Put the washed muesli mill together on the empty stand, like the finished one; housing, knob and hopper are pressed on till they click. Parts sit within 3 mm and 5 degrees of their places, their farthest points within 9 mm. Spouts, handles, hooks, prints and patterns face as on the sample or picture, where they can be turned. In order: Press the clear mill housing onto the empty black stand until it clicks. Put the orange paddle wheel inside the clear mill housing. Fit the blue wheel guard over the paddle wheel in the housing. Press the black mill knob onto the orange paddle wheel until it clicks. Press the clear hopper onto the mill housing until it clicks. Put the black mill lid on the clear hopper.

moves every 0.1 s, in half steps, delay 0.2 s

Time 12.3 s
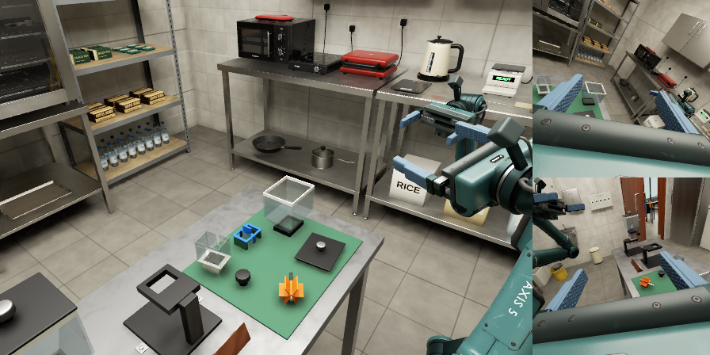C531 R590591444423506437436495577110e649661474 L559567376463508592587470538110e550626298

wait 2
B500499501
B500497503
B499495505
B499494506
B499493507
B499491508
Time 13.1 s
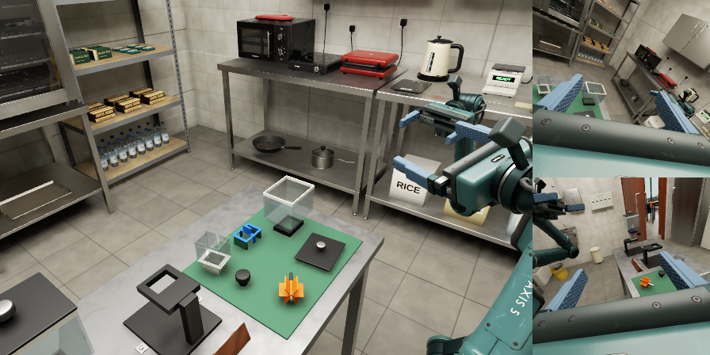C531 R590591445424506436436495576110e649661476 L560567377462508592587470539110e552626298

B499490509
B499489511
B498487513
B498485514
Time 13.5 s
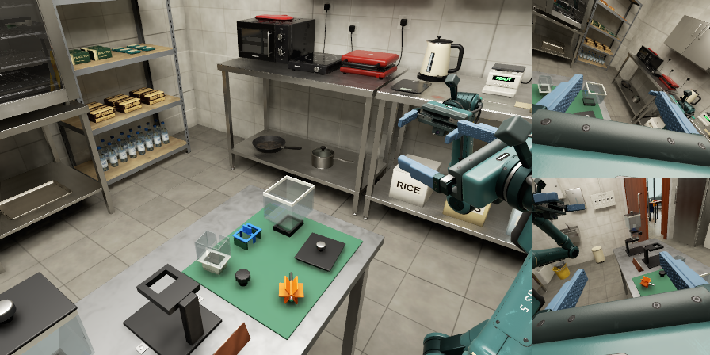C531 R590591447425506434434495575110e648661479 L562567378459508591586470541110e556626299

B498484515
B498483516
B498482517
B498481518
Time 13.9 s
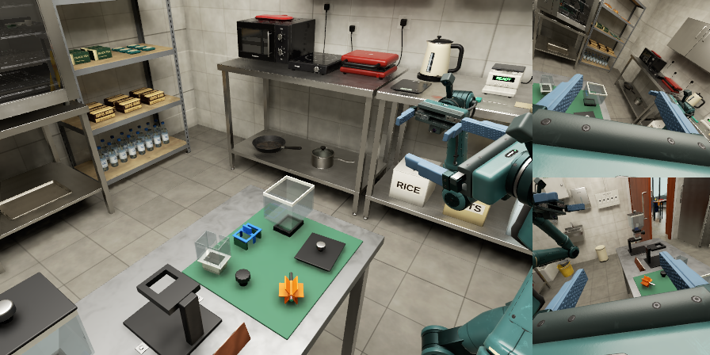C531 R589591450428506431430495571110e646661485 L564567380455508589584470545110e562626301

B498480520
B497478521
B497477522
B497476523
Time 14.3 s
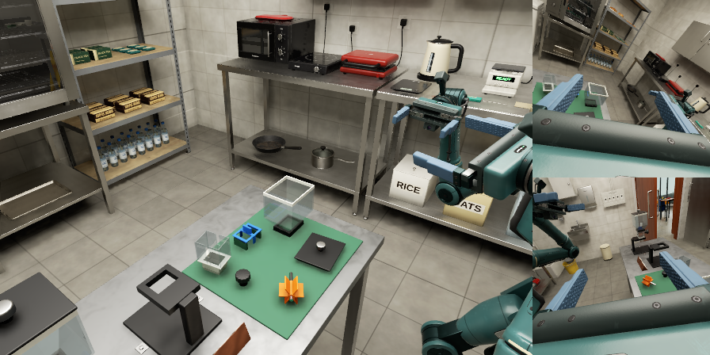C531 R589591454433506426426495567110e643661492 L568567382450508586581470550110e571626304

B498474525
B497473526
B497472527
B497472527
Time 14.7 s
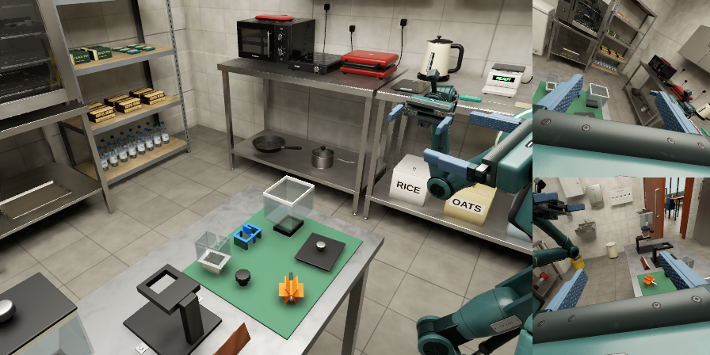C531 R588591459438506422421495562110e639661501 L572567386444508582577470556110e581626308

B497470528
B497469529
B497468531
B496468532
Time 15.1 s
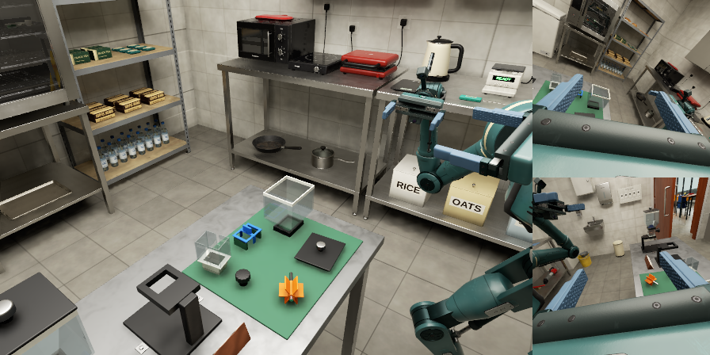C531 R586591464445506417416495555110e633661511 L577567390437508577572470562110e592626314

B496467532
B497466533
B497465533
B496464534
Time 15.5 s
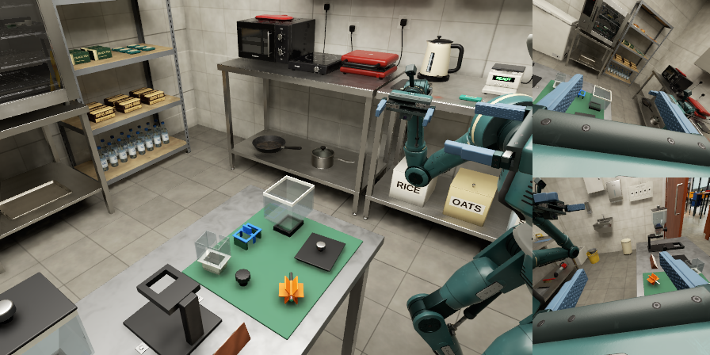C531 R584591470454506412411495546110e626661522 L582567395430508571566470569110e605626321

B496464535
B496463536
B496462536
B496462536
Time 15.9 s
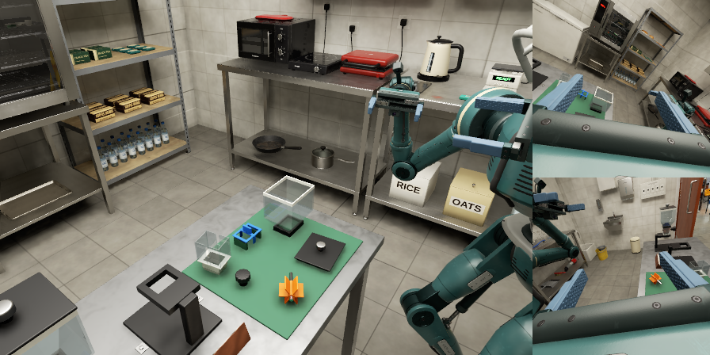C531 R580591477463506407407495536110e616661532 L586567402423508563558470576110e617626330

B497462537
B497461538
B496460538
B496460538
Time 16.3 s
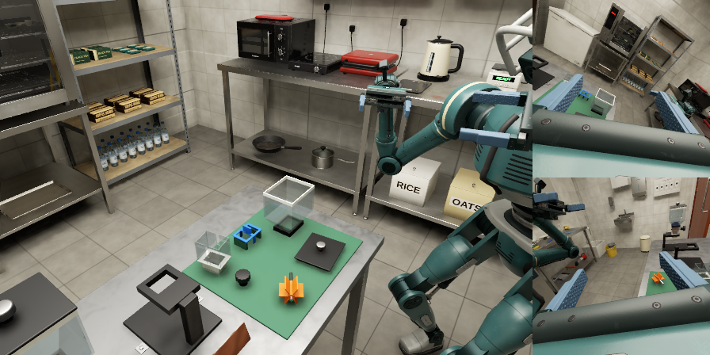C531 R576591483474506404403495526110e605661543 L590567409416508554549470582110e629626342

B496460538
B496460538
B496460539
B496459539
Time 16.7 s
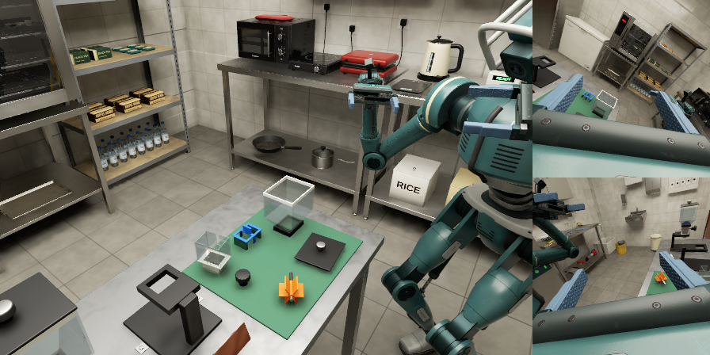C531 R570591489486506401401495514110e593661552 L593567418410508543539470587110e640626355

B496459539
B496459539
B496460539
B496460539
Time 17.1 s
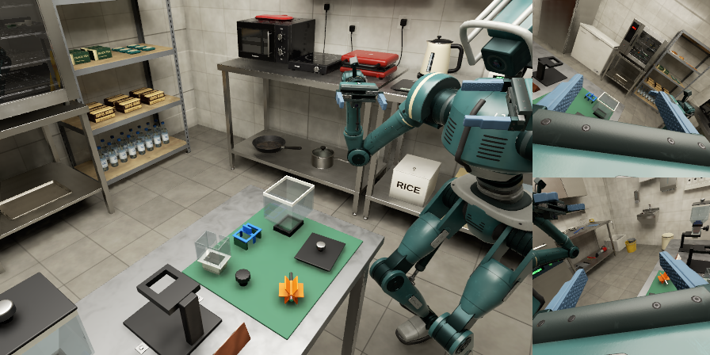C531 R564591494498506400400495502110e579661559 L596567427406508532528470591110e650626370

B496459539
B496459539
B496460539
B496460538
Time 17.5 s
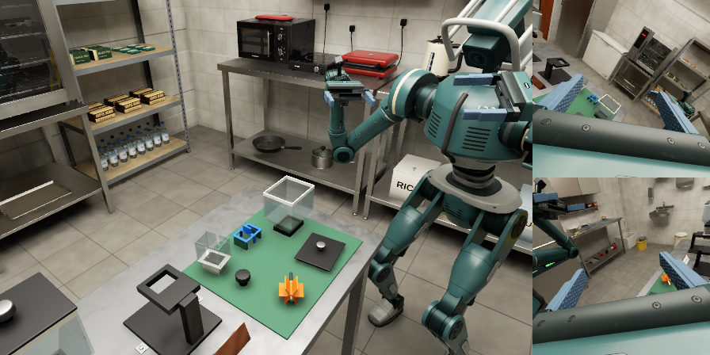C531 R558591499510506401401495490110e564661565 L597567436402508520517470594110e658626386

B496460538
B496461538
B496462537
B497462536
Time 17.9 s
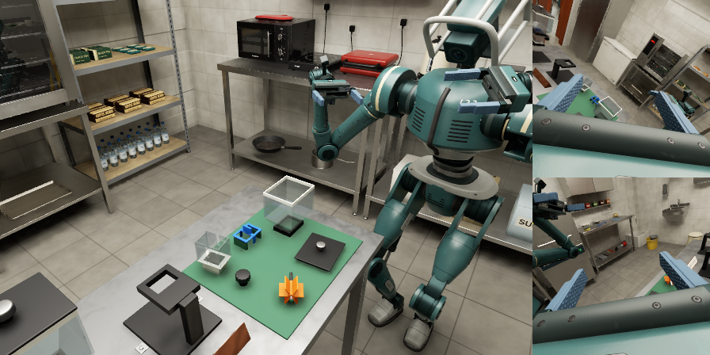C531 R550591503523506403403495477110e549661569 L597567446401508507505470595110e663626403

B497462536
B496463536
B496463535
B496464534
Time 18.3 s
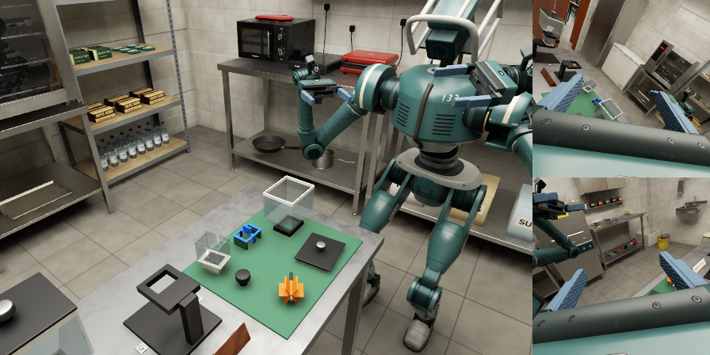C531 R543591505532506406406495467110e535661571 L596567453400508497495470595110e667626419

B496465534
B497466534
B497466532
B497467531
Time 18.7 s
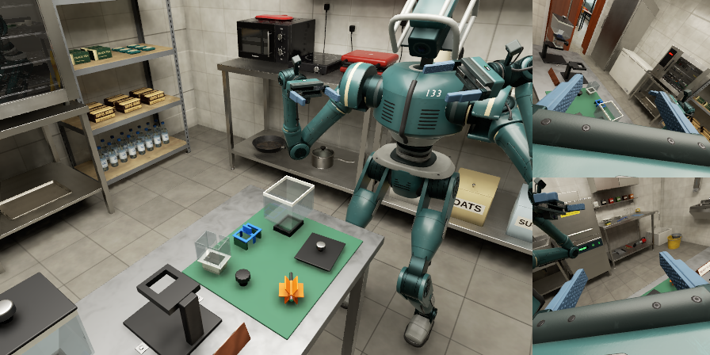C531 R537591507542506410410495457110e521661572 L595567461401508487485470594110e668626434

B496468531
B496469530
B497470529
B497471528
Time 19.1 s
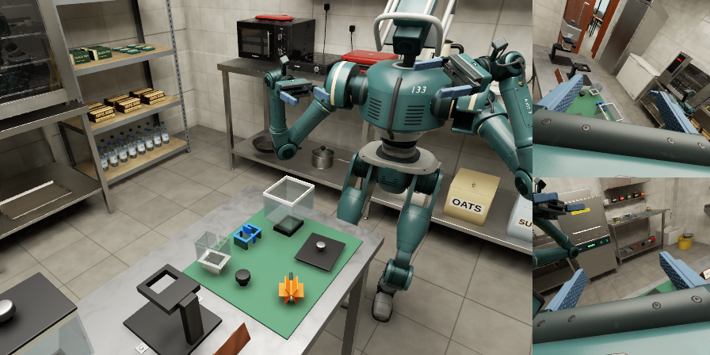C531 R530591508551506414414495449110e509661571 L593567468403508477476470592110e668626448

B497472527
B497473526
B497474525
B497475523
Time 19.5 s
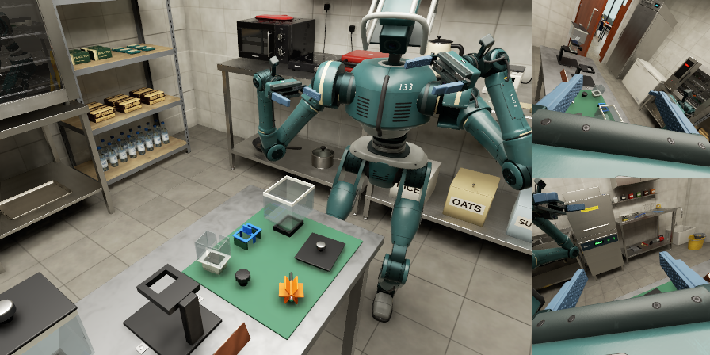C531 R524591509559506419419495441110e498661570 L590567474406508468467470590110e667626460

B498476522
B498478521
B498479521
B497480519
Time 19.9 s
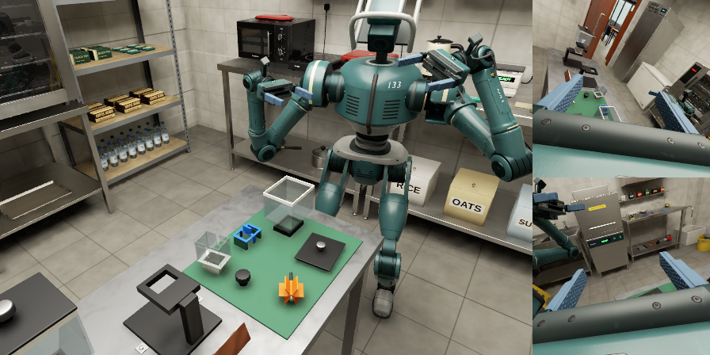C531 R519591509564506423423495436110e489661568 L587567478408508462462470587110e666626470

B497481518
B498483517
B499484516
B498486514
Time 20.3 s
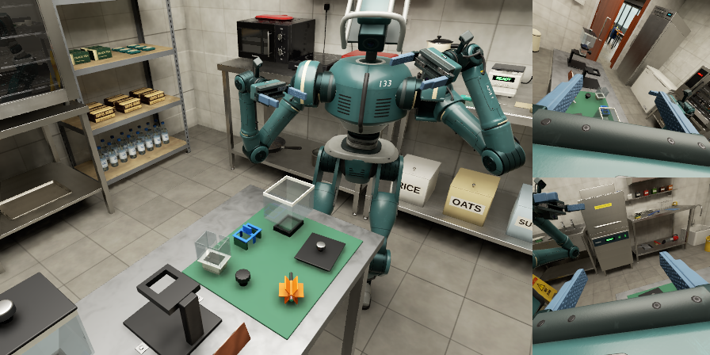C531 R515591509568506427427495432110e482661566 L585567482410508457457470585110e664626478

B498487512
B498488511
B499489510
B499491509
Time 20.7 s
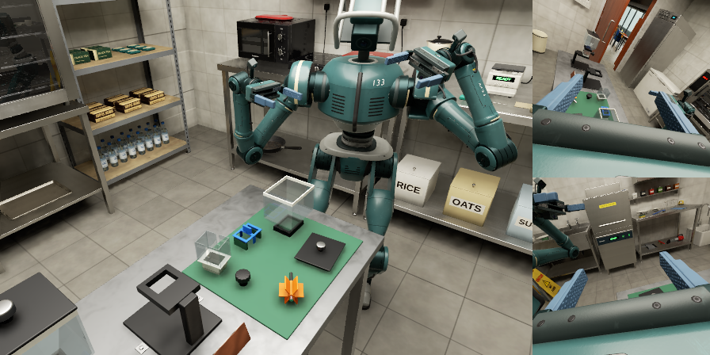C531 R513591508571506430430495429110e477661564 L584567485412508453453470583110e662626484

B499492508
B499494506
B500495504
B500497503
